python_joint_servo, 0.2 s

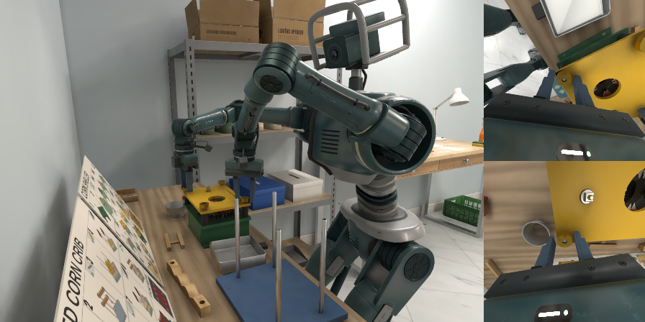R joints 96 39 -100 85 -85 84 -158, 527 -209 131, 0 1 -100, -39 92 1, 36. L joints 121 -2 -120 103 -62 56 152, 349 -53 132, 1 0 -100, 90 -43 1, 36. Torso joints 374. Base. Camera 508 849 455, -16 -96 -22, -99 17 -2
right.servo_j([1.672, 0.675, -1.753, 1.477, -1.475, 1.458, -2.758])
right.gripper.move(0.036)
left.servo_j([2.110, -0.034, -2.103, 1.802, -1.082, 0.979, 2.658])
left.gripper.move(0.036)
torso.move(0.374)
base.move(0.000, 0.000, 0.000)

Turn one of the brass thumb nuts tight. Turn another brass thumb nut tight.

right.servo_j([1.671, 0.675, -1.754, 1.477, -1.476, 1.455, -2.852])
left.servo_j([2.120, -0.042, -2.114, 1.801, -1.068, 0.967, 2.747])
